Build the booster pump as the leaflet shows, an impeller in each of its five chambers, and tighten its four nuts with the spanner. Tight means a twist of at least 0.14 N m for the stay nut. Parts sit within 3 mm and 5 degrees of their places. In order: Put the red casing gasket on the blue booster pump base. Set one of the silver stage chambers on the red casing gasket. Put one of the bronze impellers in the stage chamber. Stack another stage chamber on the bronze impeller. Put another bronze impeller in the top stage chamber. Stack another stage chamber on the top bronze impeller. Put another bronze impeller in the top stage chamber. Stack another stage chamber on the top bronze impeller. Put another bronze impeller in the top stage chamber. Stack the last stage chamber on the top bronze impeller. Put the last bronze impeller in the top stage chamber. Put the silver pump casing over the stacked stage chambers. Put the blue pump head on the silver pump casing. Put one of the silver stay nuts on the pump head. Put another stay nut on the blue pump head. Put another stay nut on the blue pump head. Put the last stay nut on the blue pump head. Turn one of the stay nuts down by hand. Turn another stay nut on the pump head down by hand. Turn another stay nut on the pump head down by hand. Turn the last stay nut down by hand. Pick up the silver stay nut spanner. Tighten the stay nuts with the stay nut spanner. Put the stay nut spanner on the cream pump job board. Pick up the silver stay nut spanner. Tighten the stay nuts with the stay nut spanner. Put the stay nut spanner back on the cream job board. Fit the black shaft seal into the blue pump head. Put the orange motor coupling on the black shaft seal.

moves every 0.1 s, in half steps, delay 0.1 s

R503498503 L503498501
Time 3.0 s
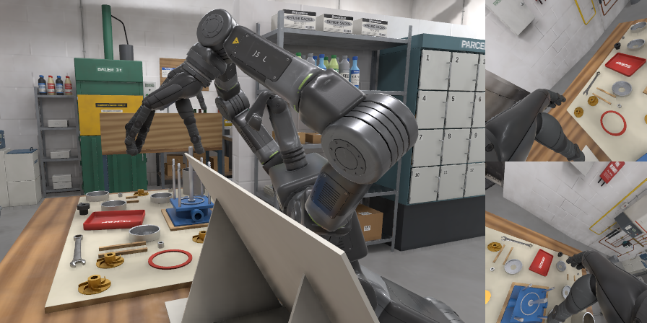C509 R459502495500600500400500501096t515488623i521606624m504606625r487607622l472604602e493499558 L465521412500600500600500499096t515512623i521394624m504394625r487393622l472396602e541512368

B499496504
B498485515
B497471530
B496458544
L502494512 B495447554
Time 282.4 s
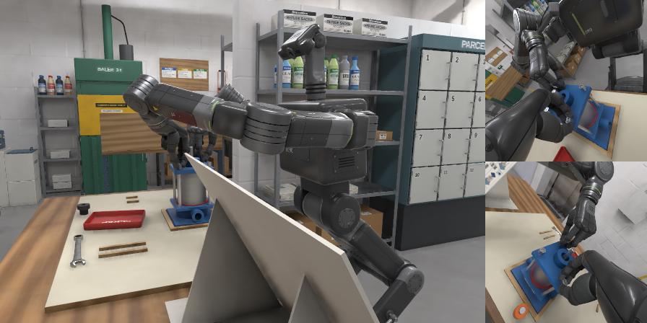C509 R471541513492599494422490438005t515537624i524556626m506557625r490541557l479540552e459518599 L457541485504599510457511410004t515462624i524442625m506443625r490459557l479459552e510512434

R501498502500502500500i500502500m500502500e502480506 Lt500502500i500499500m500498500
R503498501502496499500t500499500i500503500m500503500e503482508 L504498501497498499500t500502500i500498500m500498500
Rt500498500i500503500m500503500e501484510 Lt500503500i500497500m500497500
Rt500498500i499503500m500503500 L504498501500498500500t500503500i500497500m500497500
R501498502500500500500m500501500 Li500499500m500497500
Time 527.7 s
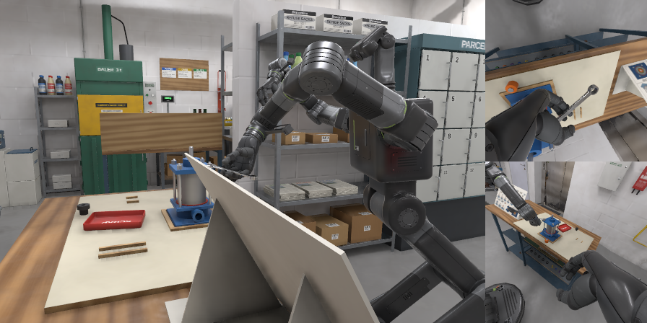C509 R534502622521593470417501444024t515527624i524566626m506567625r490540566l479539559e597508672 L491543481437507423496400494014t515468625i524437626m506439626r490459565l478460559e545481457

L507498508501486502500
L506498504502492499500i500503499
hold
hold
hold
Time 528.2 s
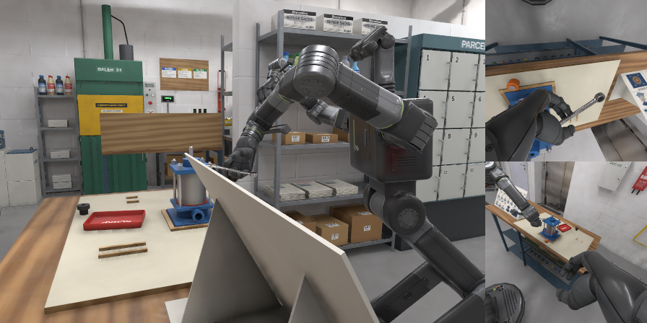C509 R535502622521593470417501444024t515527624i524566626m506567625r490540566l479539559e597508672 L492543483443507418497400493014t515468625i524439625m506439626r490459565l478460559e544481460

L504500499500498500500i499502500
L504500501500494500500
L504500501i499501500
hold
hold
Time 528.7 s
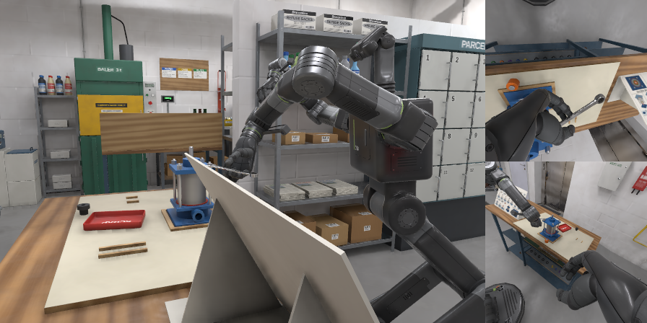C509 R535502622521593470417501444024t515527624i524566626m506567625r490540566l479539559e597508672 L492543483446508416497400493013t515468625i523440625m506439626r490459565l478460559e543482460

Lt500496500i500501500m500504500
Lt500494500i501500500m500506500
Lt500494500m500506500
Lt500494500m500501499
Lt500494500
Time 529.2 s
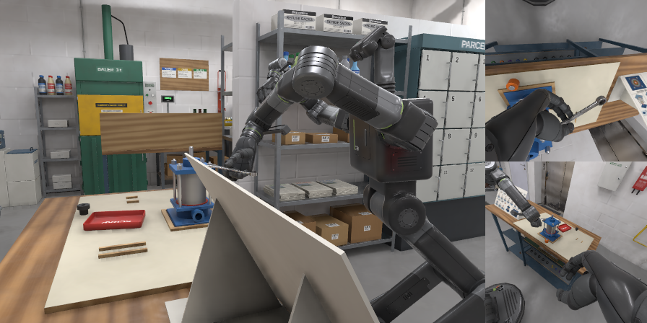C509 R535502622521593470417501444024t515527624i524566626m506567625r490540566l479539559e597508672 L492543483446508416497400493006t515462625i524440625m506443626r490459565l478460559e543482460

Lt500498499i500502500m500504499
Lt501492496i499505498m500508497r500500499l501500499
Lt501486493i498508497m499512495r500500497l501500497
Lt502482492i498508497m499511495
Lr500500497
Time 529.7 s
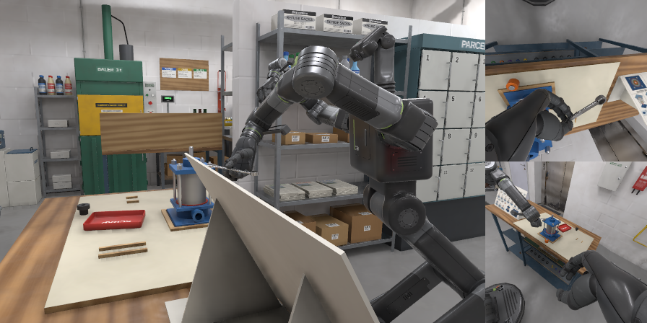C509 R535502622521593470417501444024t515527624i524566626m506567625r490540566l479539559e597508672 L492543483446508416496400493000t515458623i523443624m506444626r490459564l479460557e543482460

Lr500500497l500500498
Ll500500498
Lt502484493r500500497l500499498
hold
Lm499511495r500499497l500499498
L504498499
L506498498
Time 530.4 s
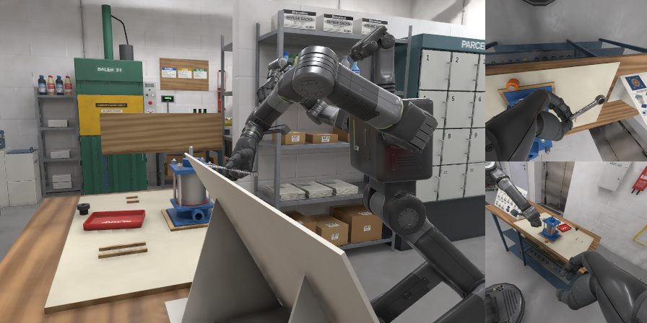C509 R535502622521593470417501444024t515527624i524566626m506567625r490540566l479539559e597508672 L492543483446508416496400493000t515458623i523443624m506444626r491459559l479459553e543482460

L508498497r499499498l500499498
L511498494
L513498493
L516498492
L522498490
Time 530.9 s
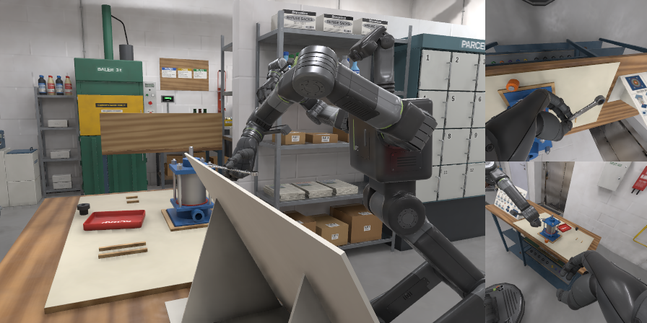C509 R534502622521593470417501444024t515527624i524566626m506567625r490540566l479539559e597508672 L493543482445508417497400493000t514458623i523443624m505444626r490458556l478458551e544481459

L527498486
L531498485
L529498486
Lt507484494m500512494r500499500
hold
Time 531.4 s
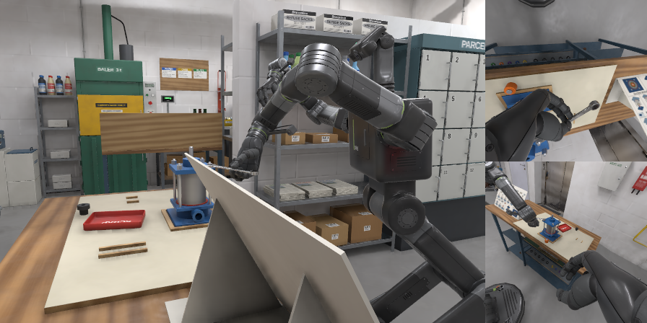C509 R535502622521593470417501444024t515527624i524566626m506567625r490540566l479539559e597508673 L497543481445508417497400493000t512458623i523443624m505444626r490458556l478458551e545481457

hold
hold
Lt504488495i500504498m499509495
L499498498t501496499i500502500m500503499
L497496497t500501500i500499500m500499500
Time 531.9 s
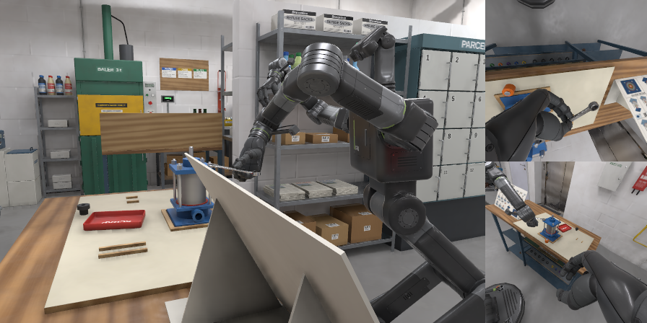C509 R535502622521593470417501444024t515527624i524566626m506567625r490540566l479539559e597508672 L498543480446508416496400493000t514458623i523443624m507444626r490457556l478458551e545481457

L494494496t500501500m500499500
L491494499501502502500t500502500i499498500m500498500
L488496502t500502500i500498500m500498500
L487498505t500503500i500497500m500497499
L487498507
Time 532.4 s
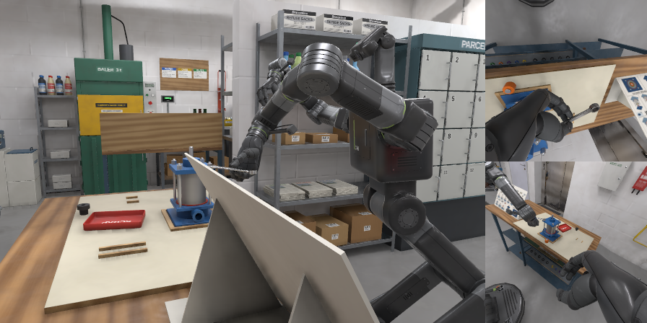C509 R535502622521593470417501444024t515527624i524566626m506567625r490540566l479539559e597508672 L496543480445507417497400493005t514460624i523441625m507440627r490457556l478458551e545481457

L487498507500502500500
L489498506
Lm499500500e499496509
Lm499501500
L502498499
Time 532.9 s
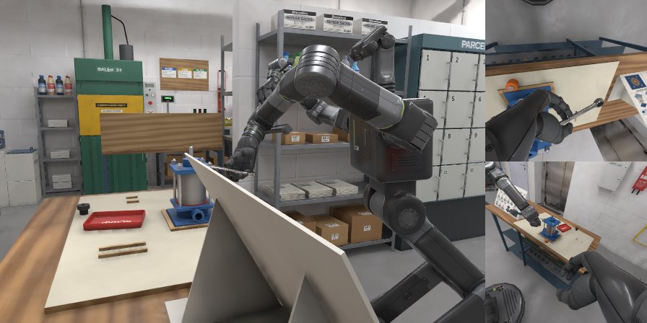C509 R535502622521593470417501444024t515527624i524566626m506567625r490540566l479539559e597508672 L493543482444507417497400493010t514463623i523438625m507438626r490457556l478458551e544481459

hold
hold
Lm500501500
L501498497500502500500
L501500496500504500500m501502500
L498500494500506500500
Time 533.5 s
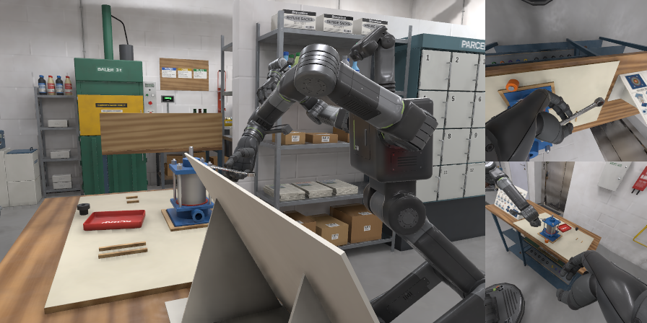C509 R535502622521593470417501444024t515527624i524566626m506567625r490540566l479539559e597508672 L493543482444507418497400493009t514463623i523438625m506438626r490457556l478458551e544481459

L496502495500508500500
Lm500501499
Li500502500
L501498497
hold
L501498497
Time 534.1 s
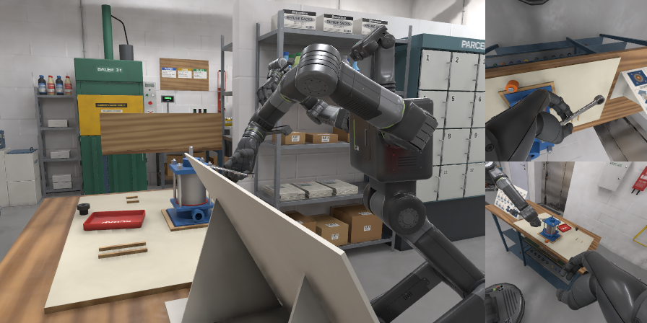C509 R535502622521593470417501444024t515527624i524566626m506567625r490540566l479539559e597508672 L492543482440507420496400494008t514463623i523439625m507439626r490457556l478458551e544481458

Lt501500501i500499501m499504500r500502510l501503509
Lt501498501m499506500
Lm500501500
Lt501496500
Li500502499m500501499
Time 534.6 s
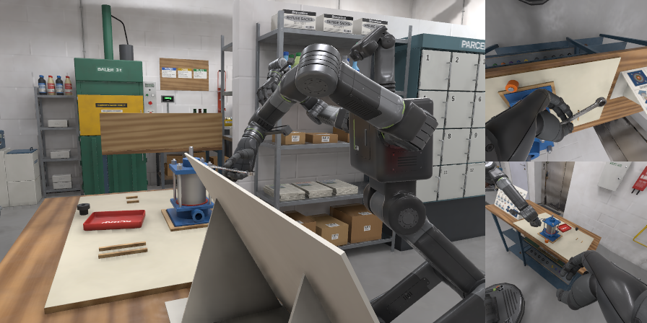C509 R535502622521593470417501444024t515527624i524566626m506567625r490540566l479539559e597508672 L492543482440507420496400494006t514461624i523438626m506443626r490459565l479461559e544481458

Lt501496498i500504499m500506498l500500499
Lt501490496i500507498m499510497r500500497l500500498
Lt502484493i499509497m499512495l501500497
Lt502483493i499508497r500500497
Lr500500497l501499497
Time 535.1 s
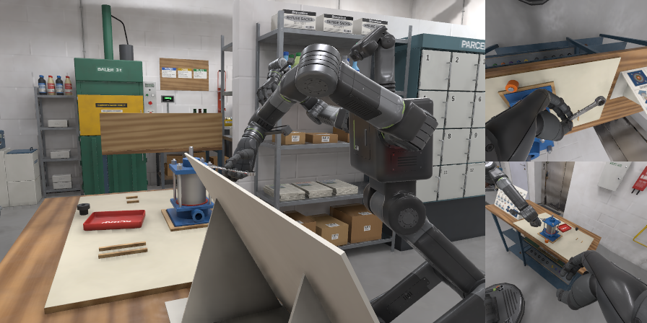C509 R535502622521593470417501444024t515527624i524566626m506567625r490540566l479539559e597508672 L492544482440507420496400494000t515458623i523443625m506444626r490459564l479461558e544481458

hold
Lr500500497l500500498
Lr500500497l500500498
L504498499500498500500
L506496498r500499497l500499498
L506496498500496500500
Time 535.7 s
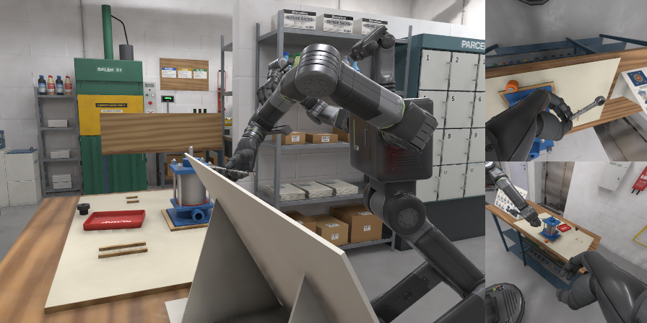C509 R535502622521593470417501444024t515527624i524566626m506567625r490540566l479539559e597508672 L492543482441507420496400494000t515458623i524443624m506444626r490459559l479460553e544481458

L508496497
L509498495r500499499l500499499
L509498495
hold
Lr499499499l500499499
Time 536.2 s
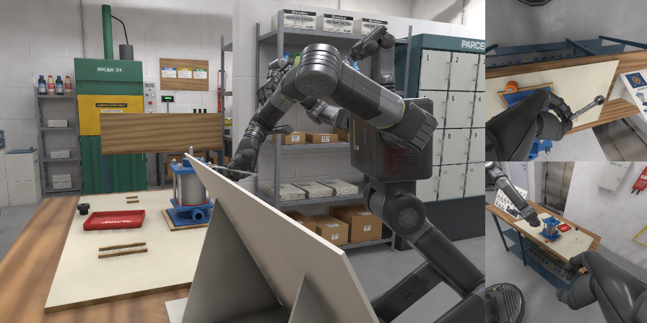C509 R535502622521593470417501444024t515527624i524566626m506567625r490540566l479539559e597508672 L493543481442507419496400494000t515458623i524443625m506444626r490458557l478459552e545481458

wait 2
L505498496
L507498495
L509496495
L511496494
L511496494
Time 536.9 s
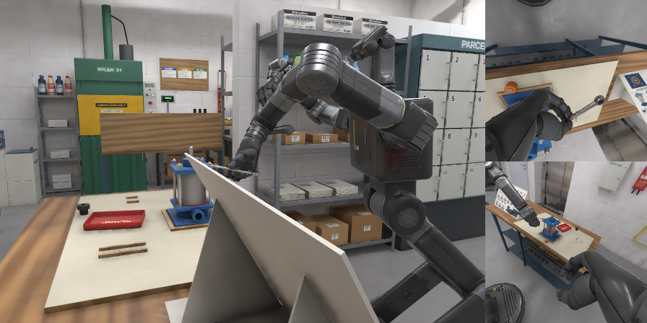C509 R535502622521593470417501444024t515527624i524566626m506567625r490540566l479539559e597508672 L494543481442507419496400494000t515458623i524443625m506444626r490457556l478458551e545481457

L509498495
hold
L503498497
hold
L503498497500502500500
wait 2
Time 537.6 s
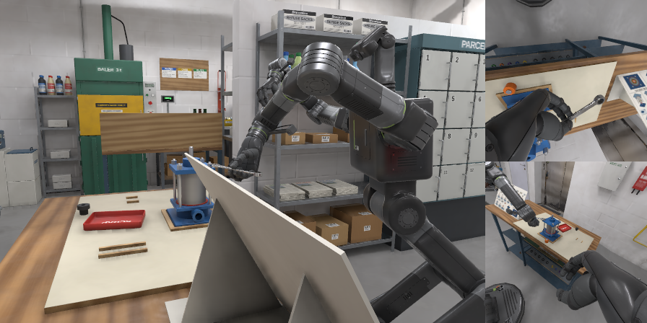C509 R535502622521593470417501444024t515527624i524566626m506567625r490540566l479539559e597508672 L495543480442507419496400494000t515458623i524443625m506444626r490457556l478458551e545480456

hold
L508496497
L513492493
L520488491
L519484489501498502500
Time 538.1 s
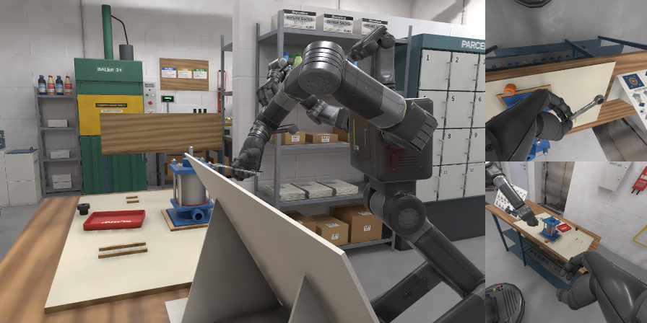C509 R534502622521593470417501444024t515527624i524566626m506567625r490540566l479539559e597508672 L497542480441507419496400494000t515458623i524443625m506444626r490457556l478458551e546480456

L514484491502494499500
L504486492506488498500
L496486495509482495500
L492484494511476494500
L489482493512470492500
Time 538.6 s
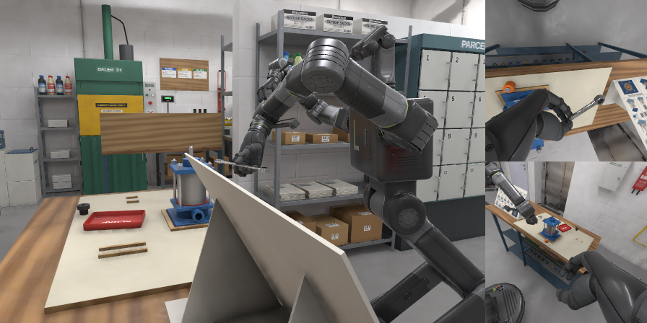C509 R535502622521593470417501444024t515527624i524566626m506567625r490540566l479539559e597508672 L498539478449512415495401489000t515458623i524443625m506444626r490457556l478458551e547479454

L487480492514464493500e494502513
L487480492516462492500e494502513
L488482489517462494500e493504511
L488484489518464496500t502485493m499511494
L488486489518464498500
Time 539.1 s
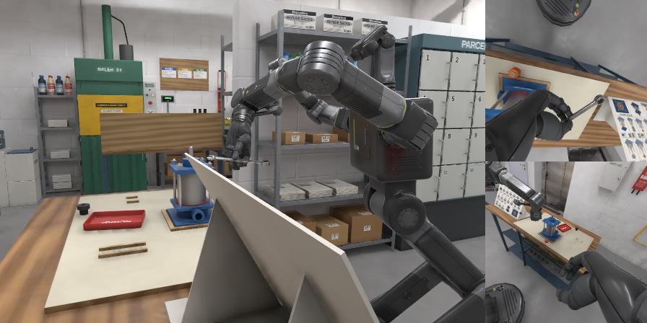C509 R535502622521593470417501444024t515527624i524566626m506567625r490540566l479539559e597508672 L496536476477526406494403475000t515458623i524443625m506444626r490457556l478458551e546480456

L488486489518464498500
L487486488518462498500
L485488488517462500500
L486488486517462500500
L486490486518464502500
